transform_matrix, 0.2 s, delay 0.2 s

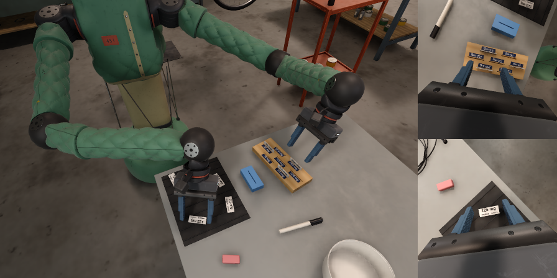R 973 139 39, 48 -21 -85, -39 -92 0, 65. L 885 485 95, 12 -43 -89, -96 -27 0, 61. Camera 1269 131 691, -64 13 -75, 26 96 -5
right matrix: 0.782 -0.393 0.484 0.973 -0.334 -0.920 -0.207 0.139 0.526 0.000 -0.850 0.039; gripper: 0.065
left matrix: 0.244 -0.963 0.118 0.885 -0.861 -0.271 -0.431 0.485 0.446 0.004 -0.895 0.095; gripper: 0.061

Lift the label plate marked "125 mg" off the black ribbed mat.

right matrix: 0.782 -0.390 0.486 0.972 -0.333 -0.921 -0.204 0.140 0.527 -0.003 -0.850 0.036
left matrix: 0.244 -0.962 0.118 0.885 -0.861 -0.271 -0.431 0.486 0.447 0.004 -0.895 0.095
